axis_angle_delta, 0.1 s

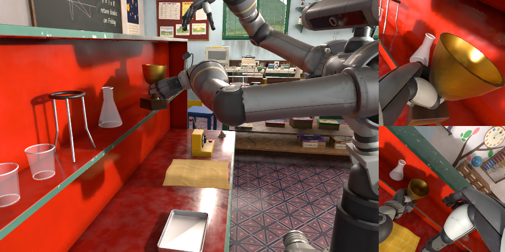R 584 -173 1343, 0 0 -100, 100 0 0, 81, tips 13 -10 103, 18 89 104, 3 90 105, -11 90 102, -24 88 86. L 737 -105 1130, 76 -52 -39, -52 -85 13, 0, tips 12 -38 102, 19 -43 104, 6 -44 104, -8 -36 47, -19 -35 43. Camera 438 846 1291, 17 -94 -28, -98 -17 0

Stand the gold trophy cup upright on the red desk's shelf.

right position: 0.0 0.0 0.0
left position: 3.4 -1.1 -0.4; rotation: -0.92 0.40 0.00 1.8; thumb: 0.3 -1.3 -0.6; index: -0.1 0.7 -0.3; middle: -0.1 0.5 -0.3; ring: 0.0 0.1 0.0; little: 0.0 0.1 0.1
